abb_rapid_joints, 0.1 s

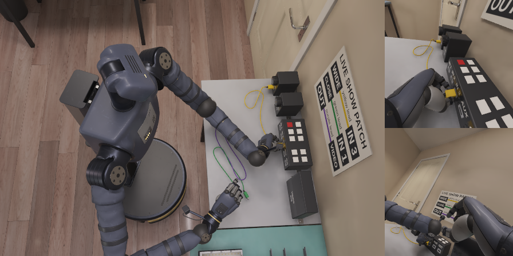R joints 34 55 -56 106 1 31 68, 483 -74 1035, 21 87 -44, 29 37 88, 13, tips 15 27 124, 15 67 125, 6 43 74, -10 40 66, -21 39 59. L joints 38 3 -38 62 -28 -97 160, 654 222 839, 69 23 -69, 41 -91 11, 5, tips 10 -34 123, 15 -62 126, 7 -46 63, -10 -43 56, -22 -42 51. Torso joints 734. Base. Camera 388 -413 2322, -9 37 -93, 95 31 3
T_ROB_R: MoveAbsJ [33.6,54.9,-56.0,105.6,0.6,31.4,68.5], vmax, fine, tool0;
T_ROB_R: g_MoveTo 12.7;
T_ROB_R: Set_thumb [15.1,27.3,124.0];
T_ROB_R: Set_index [15.3,66.8,125.2];
T_ROB_R: Set_middle [6.4,43.2,74.1];
T_ROB_R: Set_ring [-10.1,40.4,66.4];
T_ROB_R: Set_little [-21.3,39.5,58.9];
T_ROB_L: MoveAbsJ [37.7,3.1,-37.8,61.6,-27.7,-97.2,159.6], vmax, fine, tool0;
T_ROB_L: g_MoveTo 4.6;
T_ROB_L: Set_thumb [10.2,-34.1,123.3];
T_ROB_L: Set_index [15.2,-61.9,125.9];
T_ROB_L: Set_middle [6.6,-45.5,62.7];
T_ROB_L: Set_ring [-10.5,-42.6,56.4];
T_ROB_L: Set_little [-21.8,-41.7,51.1];
Set_torso [734.1];
Set_base [0.0,0.0,0.0];

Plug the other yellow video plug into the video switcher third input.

T_ROB_R: MoveAbsJ [33.8,54.8,-56.1,105.3,0.6,31.6,68.6], vmax, fine, tool0;
T_ROB_R: g_MoveTo 13.1;
T_ROB_R: Set_thumb [15.2,27.7,124.0];
T_ROB_R: Set_index [14.8,65.8,125.1];
T_ROB_R: Set_middle [6.3,43.4,73.5];
T_ROB_R: Set_ring [-10.1,40.5,65.9];
T_ROB_R: Set_little [-21.8,39.5,58.3];
T_ROB_L: MoveAbsJ [37.8,3.4,-39.5,61.3,-28.6,-97.0,157.4], vmax, fine, tool0;
T_ROB_L: g_MoveTo 0.0;
T_ROB_L: Set_thumb [19.2,-65.7,108.6];
T_ROB_L: Set_index [22.6,-25.9,107.6];
T_ROB_L: Set_middle [6.5,-44.8,63.5];
T_ROB_L: Set_ring [-10.7,-42.7,56.0];
T_ROB_L: Set_little [-21.2,-40.9,51.7];
